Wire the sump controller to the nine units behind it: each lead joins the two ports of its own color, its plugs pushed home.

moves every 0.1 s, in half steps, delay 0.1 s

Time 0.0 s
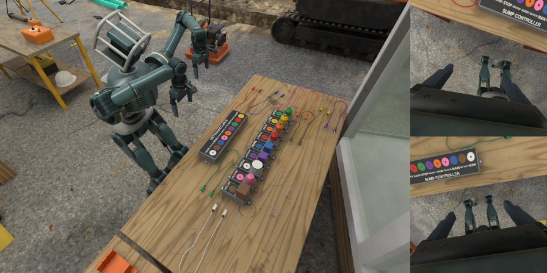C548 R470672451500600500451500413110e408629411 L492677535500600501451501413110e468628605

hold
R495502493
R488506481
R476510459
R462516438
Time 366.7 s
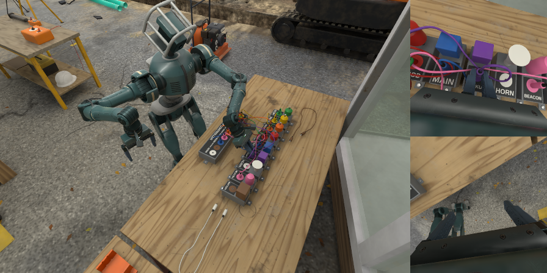C548 R426692403501600500424501435110e366662442 L552730425553577464443501418014e544684518

L500502500
L500506500
L500512500
L500514500
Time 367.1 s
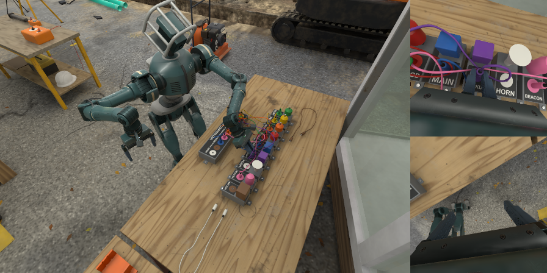C548 R426692403501600500424501435110e366662442 L552731424553576463443500418014e544684518

L500516502
L500522502
L500526502
L500530502
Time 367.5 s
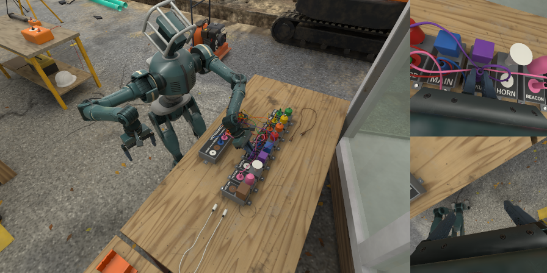C548 R425692404501600500424501435110e366662442 L552732424554576463443500418014e544685518

L502534502
L502540502
L502542502
hold
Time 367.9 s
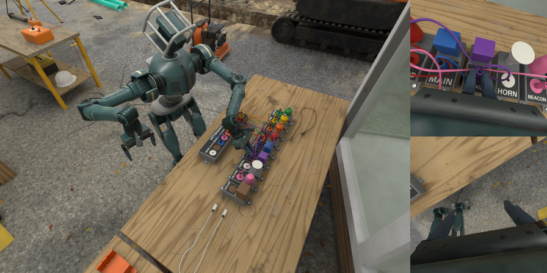C548 R425692404501600500424501435110e366662442 L552733424555575462443500418014e544686518

hold
L502528502
L502520500
L502514500
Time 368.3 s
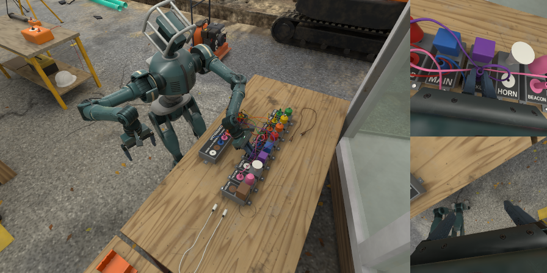C548 R425692404501600500424501435110e366662442 L552733424555575462443500418014e544686518

L502510500
L500508500
hold
hold
L500504500
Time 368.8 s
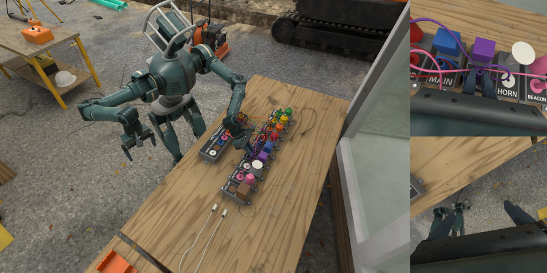C548 R425692404501600500424501435110e366662442 L552733424554576463443500418014e544686518

L500502500
L500500500
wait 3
L500498500
hold
hold
L500498500500500500511
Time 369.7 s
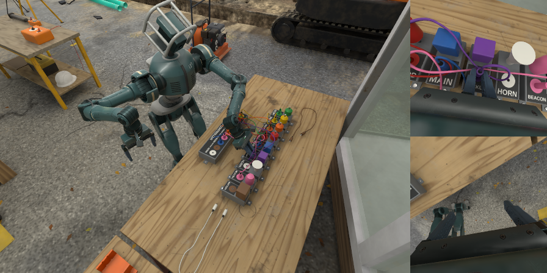C548 R426692403501600500424501435110e366662442 L552733424553577464443500418014e544686518

hold
hold
hold
L500494502
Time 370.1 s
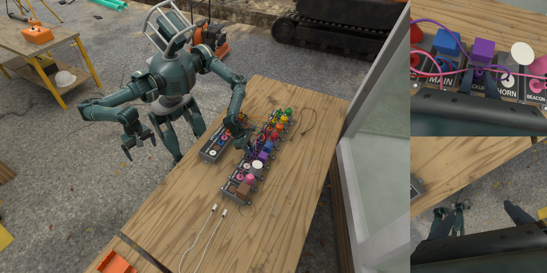C548 R426692403501600500424501435110e366662442 L552733424553576463443500418025e544685518

L495482506500500502500
L489460507500496504500
L485436511499494508500
L481420510497492512500e506456501
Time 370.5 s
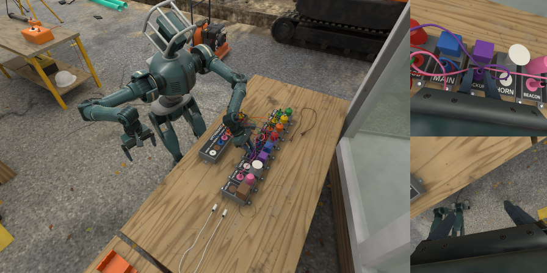C548 R426692403501600500424501435110e366662442 L552728425552577464444499417025e544684518

L483414510497490514500
L487426507497490512500
L492450503499494510500
L496472502499496506500
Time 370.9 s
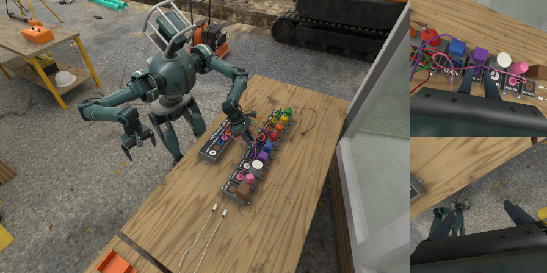C548 R426692403501600500424501435110e366662442 L548711427548581465450493414025e545675519

hold
L500498500
hold
hold
B500501497
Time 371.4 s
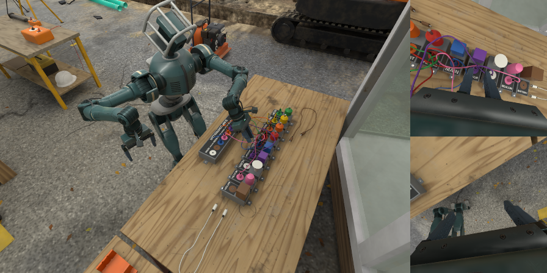C548 R426692403501600500424501435110e366662442 L548707428546582466452491413025e545673518

B500506490
B500512479
B500518468
B501523458
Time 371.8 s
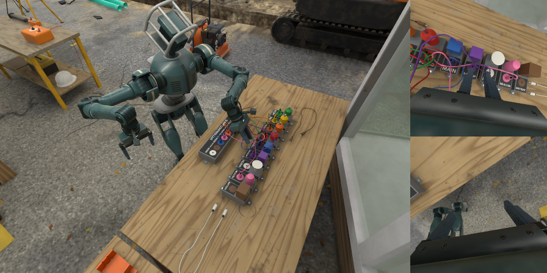C548 R422692406501600500421501438110e364662446 L545708425545582464448491415025e546673517

B501528450
B501531444
B501534439
B501535437
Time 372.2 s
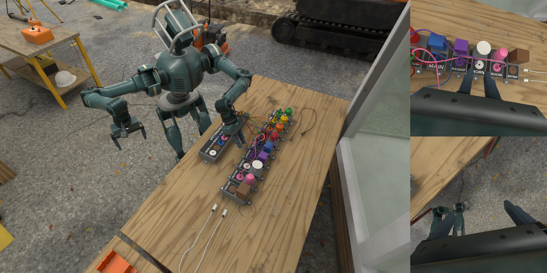C548 R410692419501600500413501451110e359662466 L534708419539582458435491424025e549673509

B502535437
B502534439
B501531443
B501528449
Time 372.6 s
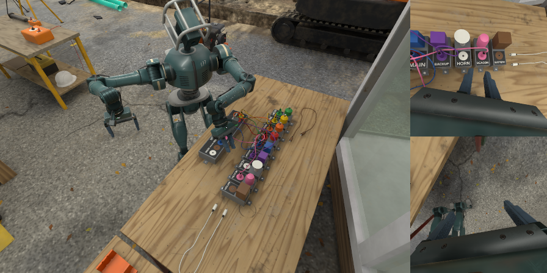C548 R398692437501600500405501469110e357662492 L520708413530582451422491438025e551673499

B501524457
B500519466
B500512476
B500506487
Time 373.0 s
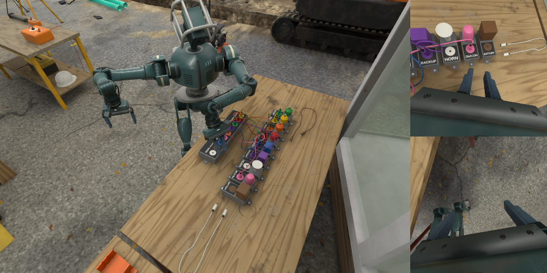C548 R392692450501600500402501481110e358662511 L510708411524582448415491448025e552673492

hold
hold
hold
hold
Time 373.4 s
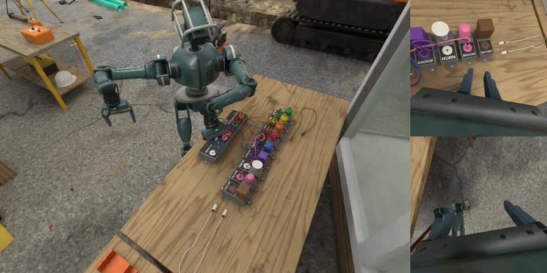C548 R391692451501600500402501482110e358662514 L509708411523582447414491449025e552673491

L513500507502496504500
L531498515503492510500
L559496528506484521500
L582496539509476531500
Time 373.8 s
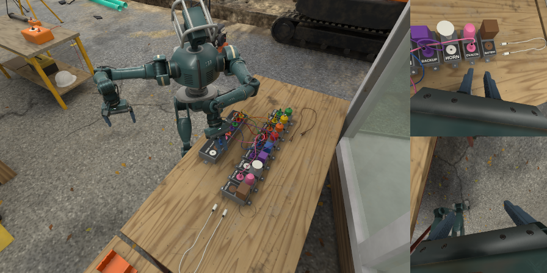C548 R391692451501600500402501482110e358662514 L512707412522583449416489446025e555674491

L602494549512472537500
L611494554514470540500e610518549
L615498556514468542500e606518559
L613502556514468542500
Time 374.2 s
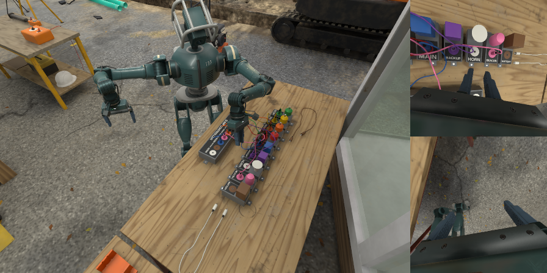C548 R391692451501600500402501482110e358662514 L536706423506592460437473428025e577678499

L613508556514468542500
L613510556514468542500
L613510556512468541500
L613508554512468539500
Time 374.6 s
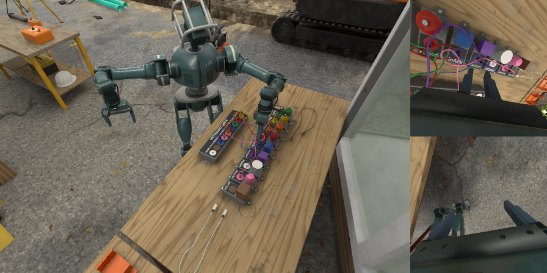C548 R391692451501600500402501482110e358662514 L561707435484594469467465412025e597684515

L611508554514470540500
L611510554514470542500e543506573
L611512552512468541500
L611516552512468539500
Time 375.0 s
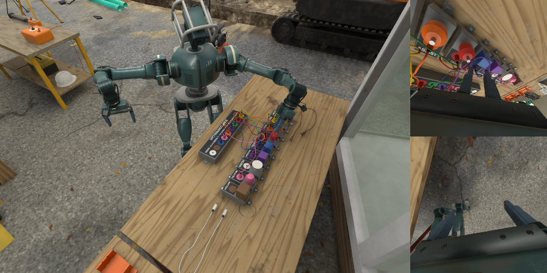C548 R391692451501600500402501482110e358662514 L586710447463588472499469405025e608687531

L606530549512470539500
L600544546512470539500
L592560542512470539500
L586570539512470537500
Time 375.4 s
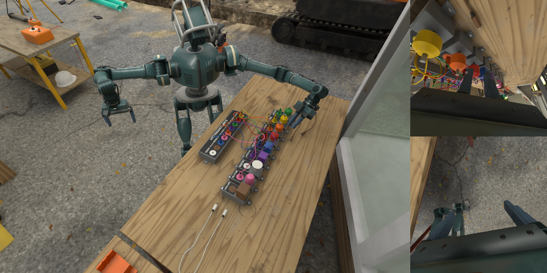C548 R391692451501600500402501482110e358662514 L609717457444577469529483406025e612690543

L575568534511474533500
L564560527507480525500
L543542516505486515500
L523524510503492508500
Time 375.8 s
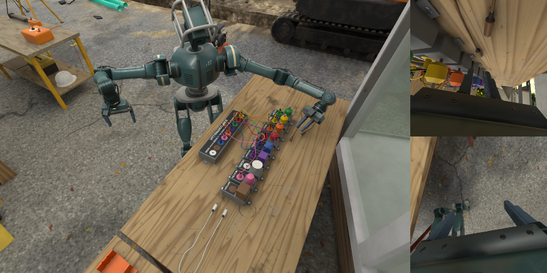C548 R391692451501600500402501482110e358662514 L625732464434565463547498412025e611694541

L510510505
hold
hold
hold
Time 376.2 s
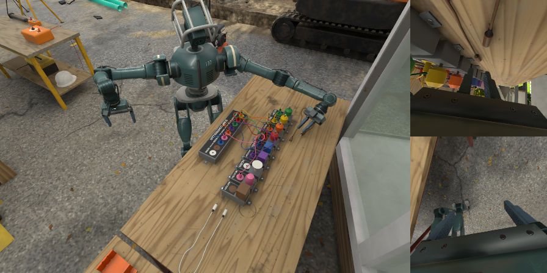C548 R391692451501600500402501482110e358662514 L626734465433564462549500413025e610694539

L487514493500498498513
L473532487
L460550482500498500500
L454556479502496500500
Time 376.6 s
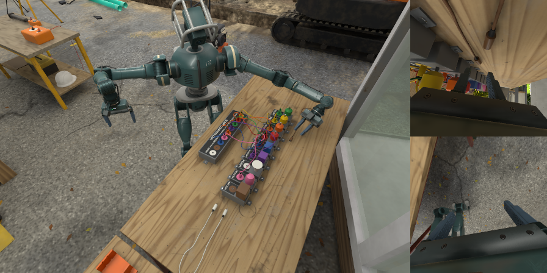C548 R391692451501600500402501482110e358662514 L623737463434565462550500413038e610697541

L464546482
L481530490
L492516497e500500502
hold
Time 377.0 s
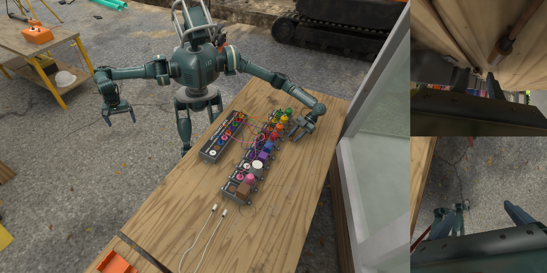C548 R391692451501600500402501482110e358662514 L616747460434565461551500414038e609702543

L502498500
hold
L500500500500500500462
L498500498
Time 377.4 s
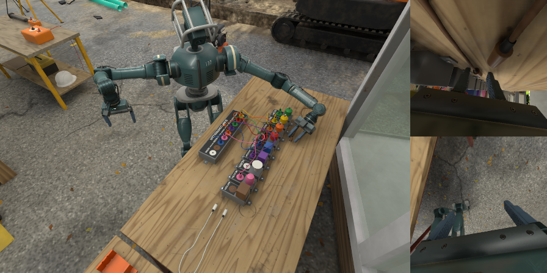C548 R391692451501600500402501482110e358662514 L616747460434565461551500414037e610701543

L496500498
hold
hold
hold
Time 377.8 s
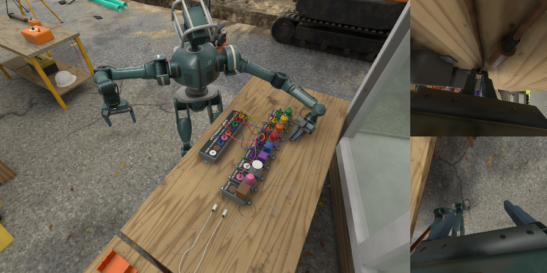C548 R391692451501600500402501482110e358662514 L615747460434565461551500414014e610701543

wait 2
L500488500500502498500
L500470500499504494500
L503442494495508485500
L505418490492510479500
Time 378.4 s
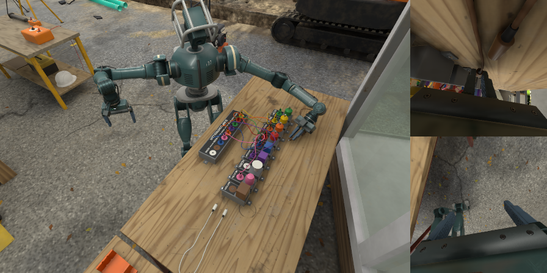C548 R391692451501600500402501482110e358662514 L615744460435566462550499413014e610700544

L510398483489514471500
L516388478488514463500
L519382474488512459500
L519384472488510461500
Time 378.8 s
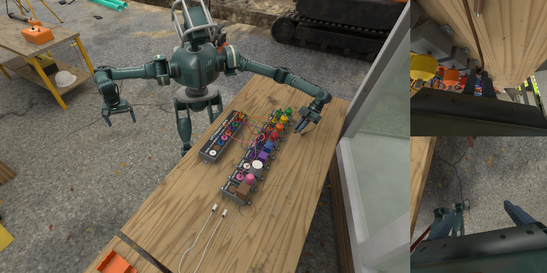C548 R391692451501600500402501482110e358662514 L618723456447576462539482410014e612692544

L517394474490506465500
L517408476491504471500e494452479
L512432481492502479500e496462483
L509458489495500487500
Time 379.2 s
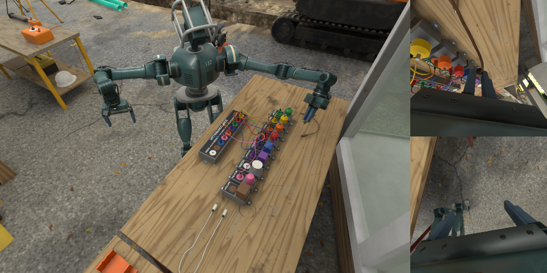C548 R391692451501600500402501482110e358662514 L622700450467584458527466410014e612681538

L505482494499500494500
hold
hold
hold
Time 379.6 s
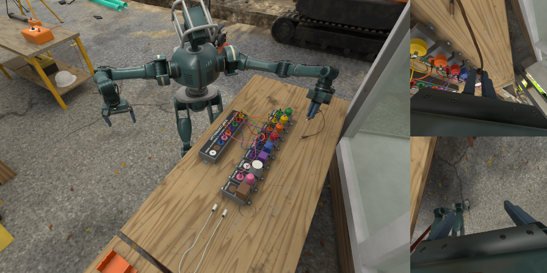C548 R391692451501600500402501482110e358662514 L623694449472585456525462411014e611678536

hold
B501498501
B504495503
B508490506
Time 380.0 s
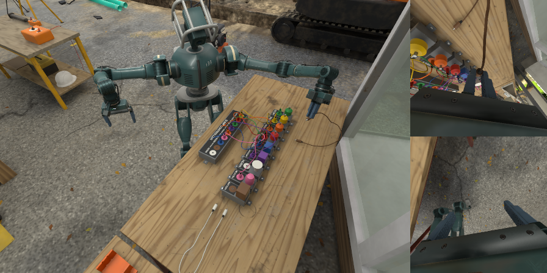C548 R391692451501600500402501482110e358662514 L623694449472585456525462411014e611678536

B512485509
B515481511
B518478513
B521474515
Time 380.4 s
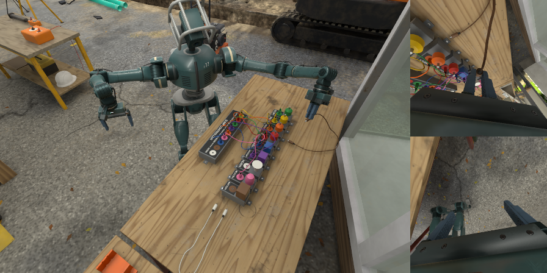C548 R389692443501600500402501479110e355662505 L621694446473585455527462412014e607678534

B524470518
B526468519
B528466520
B529465521
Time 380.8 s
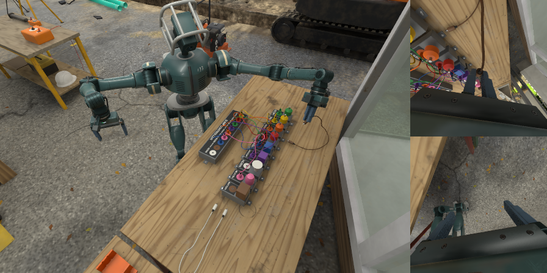C548 R385692426501600500403501474110e348662487 L616694441476585454532462413014e598678528

B530464522
B530463522
B530463522
B529464522
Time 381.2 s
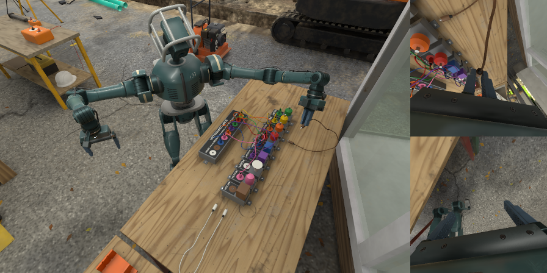C548 R382692407501600500405501469110e341662462 L612694436478585452537462415014e588678520

B528466521
B526467519
B524470518
B522473516
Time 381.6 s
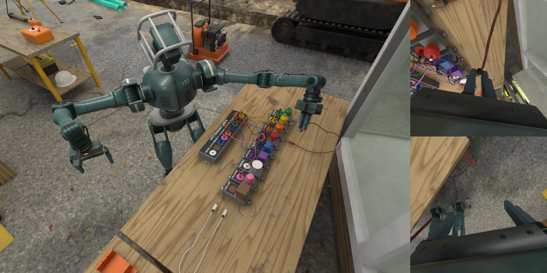C548 R380692383501600500407501462110e335662439 L608694428482585451543462418014e578678512

B520476514
B516480512
B513484510
B509488507
